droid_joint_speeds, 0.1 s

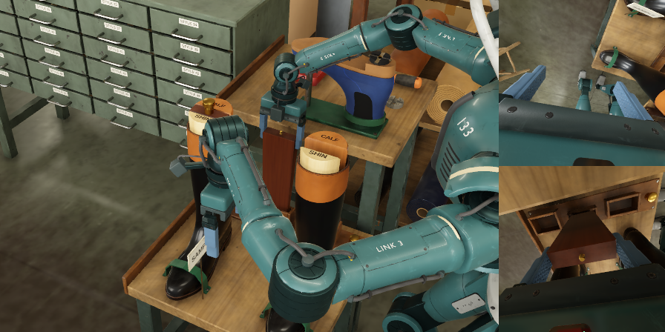R joints 89 35 -120 59 -71 62 -67, 578 -303 787, 1 5 -100, -100 7 -1, 92. L joints 91 50 -83 99 92 -98 49, 475 245 977, 0 0 -100, 0 -100 0, 110. Torso joints 363. Base. Camera 100 1016 1801, 31 -72 -62, -92 -40 1

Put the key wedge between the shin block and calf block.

[0.29, 0.09, -0.07, 0.22, 0.05, 0.15, 0.08, 0.25, 0.00, 0.01, 0.00, 0.02, 0.00, 0.01, 0.01, 0.00, 0.005, 0.000, 0.000, 0.00]
